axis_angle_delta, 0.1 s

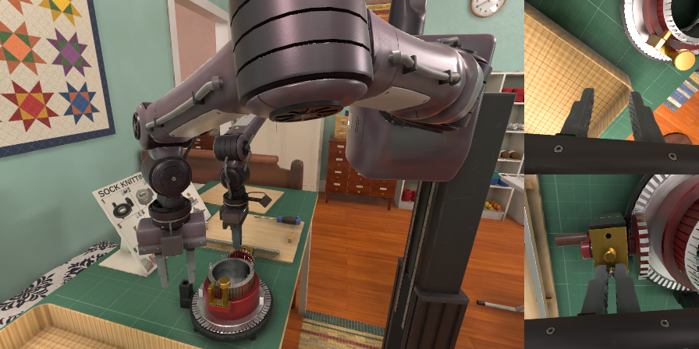R 431 -9 123, 0 0 -100, 6 100 0, 8. L 486 262 217, 0 0 -100, -93 -37 0, 36. Base. Camera 284 657 560, 11 -94 -32, -99 -11 0

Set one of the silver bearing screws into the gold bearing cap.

right position: 0.0 0.0 -0.5; gripper: 0.0
base: 0.0 0.0 0.0
